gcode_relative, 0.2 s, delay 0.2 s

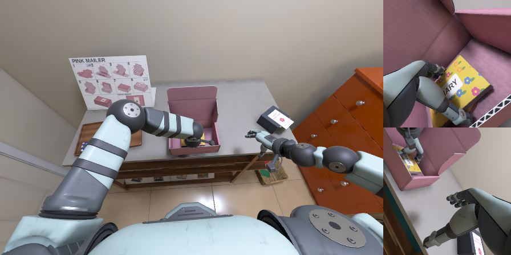R 380 -293 949, 16 7 -98, 93 33 17, 81, tips 13 -11 103, 18 87 105, 3 89 106, -11 90 102. L 500 -45 830, 2 -2 -100, -100 -1 -2, 81, tips 12 15 101, 17 -91 103, 3 -94 103, -10 -94 99. Base. Head -4 56. Camera 125 -8 1496, 56 -4 -83, -7 -100 0

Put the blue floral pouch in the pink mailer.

T2 G91 G1 X-2.0 Y1.1 Z39.2 A0.0 B0.3 C0.0 S72.9
T2 M100 (thumb) -0.1 -6.7 1.4
T2 M100 (index) -0.1 1.7 0.4
T2 M100 (middle) 0.0 7.4 0.4
T2 M100 (ring) 0.0 7.9 -0.1
